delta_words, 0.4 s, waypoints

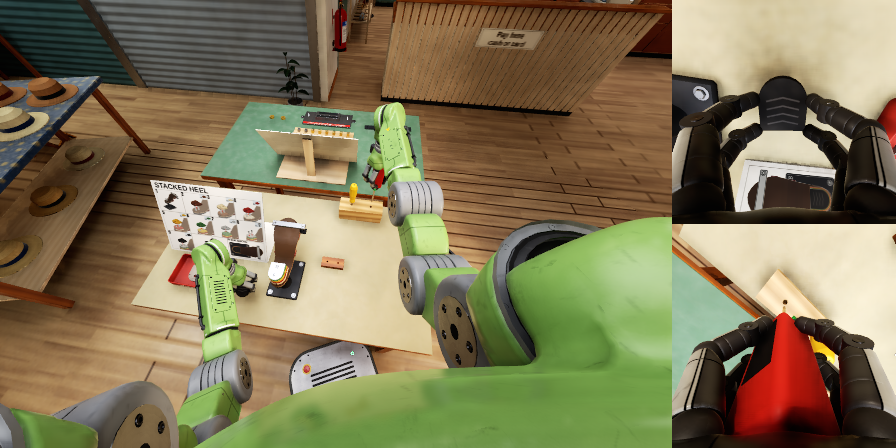R 155 631 604, 0 100 0, -81 0 -59, 20, tips 20 -18 145, 18 18 145, -18 17 145, -18 -18 145. L -344 818 259, 0 100 0, -100 0 2, 43, tips 18 28 146, 18 -31 146, -18 -31 146, -18 29 146. Base. Camera 861, 0 84 54, 100 0 0

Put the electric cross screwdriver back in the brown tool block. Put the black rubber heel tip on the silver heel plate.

R near 1 close 15t499521491i500468484m500469484r500531485 L right 27 up 100 away 4 cw 3 close 15t500488496i500518496m500517496r500483496 B500500500
